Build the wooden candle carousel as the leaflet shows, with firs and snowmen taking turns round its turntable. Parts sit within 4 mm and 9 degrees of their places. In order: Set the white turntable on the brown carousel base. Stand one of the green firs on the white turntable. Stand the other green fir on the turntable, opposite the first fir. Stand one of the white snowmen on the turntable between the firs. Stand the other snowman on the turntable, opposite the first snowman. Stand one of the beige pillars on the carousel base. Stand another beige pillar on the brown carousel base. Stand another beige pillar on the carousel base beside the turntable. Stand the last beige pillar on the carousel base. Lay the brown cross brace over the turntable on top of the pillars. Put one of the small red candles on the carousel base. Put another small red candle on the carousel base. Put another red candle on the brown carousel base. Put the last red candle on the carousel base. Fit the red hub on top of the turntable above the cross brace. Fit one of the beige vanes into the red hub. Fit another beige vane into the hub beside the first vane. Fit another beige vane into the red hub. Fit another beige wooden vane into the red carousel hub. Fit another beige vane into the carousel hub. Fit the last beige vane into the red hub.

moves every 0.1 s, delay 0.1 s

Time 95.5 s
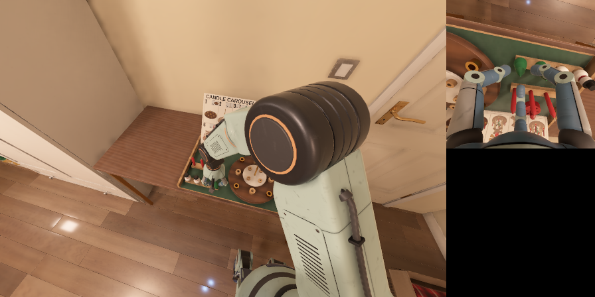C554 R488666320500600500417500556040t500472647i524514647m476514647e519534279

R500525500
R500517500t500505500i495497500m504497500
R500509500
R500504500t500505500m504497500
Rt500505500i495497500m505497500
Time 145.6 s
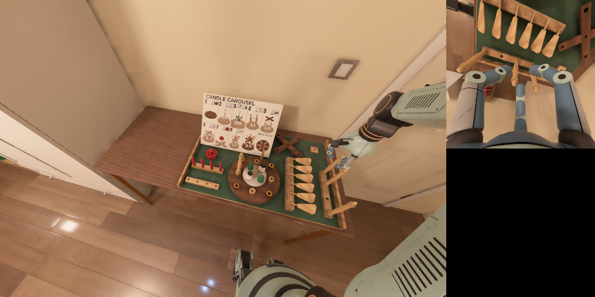C554 R613625323499600500543500590035t500474646i523513647m478512647e572518260

R526514494
R512514498
R503514499
R499509500
hold
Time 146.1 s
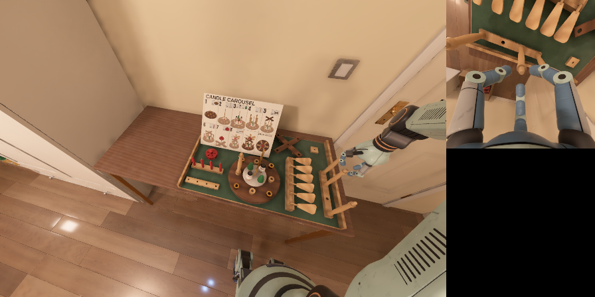C554 R625633320500600500541500591035t500474646i523513647m478512647e579523264

hold
hold
hold
R500506501
R501513501
R501525501499500500500
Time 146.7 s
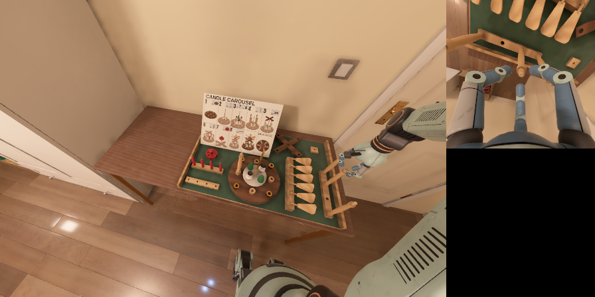C554 R625636320500600500541500591035t500474646i523513647m478512647e580524265

R500533501
R500539501
R500539500
R500533500
R500524500
